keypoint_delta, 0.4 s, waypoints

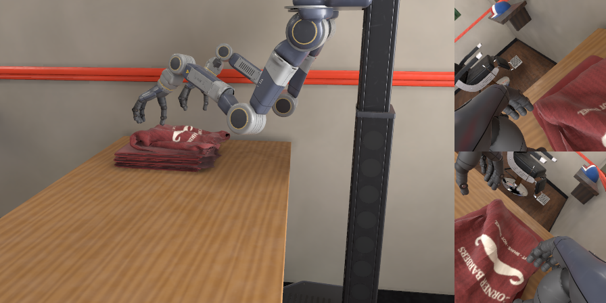R -126 325 1744, -1 100 -8, -100 -1 -2, 60, tips 15 9 124, 21 84 126, 4 85 125, -12 83 122, -28 87 109. L -261 335 1553, -6 99 8, 95 8 -30, 60, tips 14 -10 124, 21 -84 125, 4 -85 125, -12 -85 122, -28 -87 110. Base. Camera 1309, 0 28 96, 100 0 0

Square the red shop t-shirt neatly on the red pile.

R379518536495504504486497502t500499500i500500500m500500500r500501500 L451498536507498499507503501t500500500i500500500m500500500r500500500l500501500 B500500500
